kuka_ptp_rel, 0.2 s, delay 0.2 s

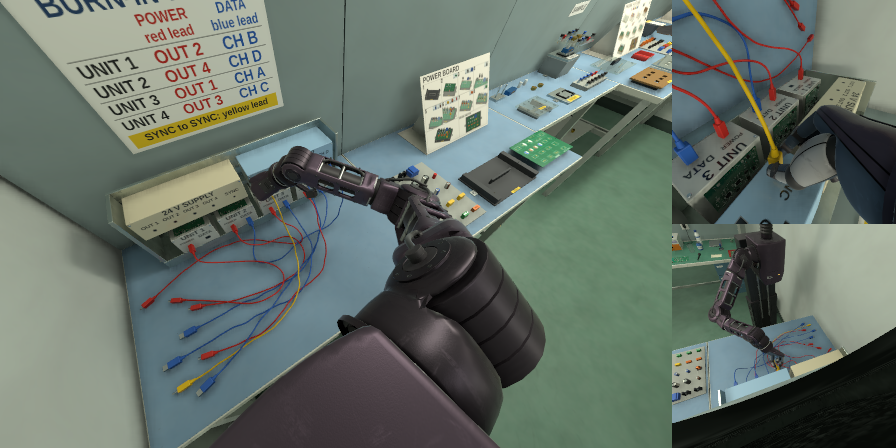R joints 31 47 -32 99 52 -53 -71, 574 -241 1032, 69 -32 -65, 19 95 -26, 2, tips 14 29 105, 14 49 106, 5 38 52, -9 36 47, -18 35 43. Torso joints 815. Base. Head -45 55. Camera 100 -53 1525, 41 -40 -82, -71 -71 0

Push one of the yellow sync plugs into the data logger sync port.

PTP_REL {A1 0.82, A2 -0.37, A3 -0.20, A4 -1.52, A5 0.75, A6 0.18, A7 -1.15}
GRIP(0.2)
SET_thumb({thumb_x 0.0, thumb_y 2.0, thumb_z -1.0})
SET_index({index_x 0.1, index_y -1.1, index_z -2.0})
